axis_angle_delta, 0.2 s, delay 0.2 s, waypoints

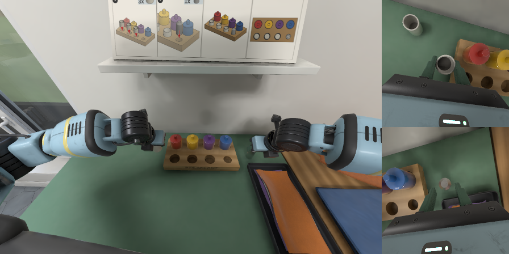R 562 -212 80, 46 5 -88, 11 -99 0, 46. L 526 210 87, 46 5 -88, 11 -99 0, 41. Base. Head 8 42. Camera 193 12 506, 74 10 -67, 14 -99 0

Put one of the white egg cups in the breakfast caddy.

right position: 0.0 0.0 0.0; rotation: -0.38 0.33 -0.87 0.5
left position: -2.3 -5.4 0.0; rotation: 0.66 0.41 0.64 0.2; gripper: 3.6
base: 0.0 0.0 0.0
head: 0.0 0.1
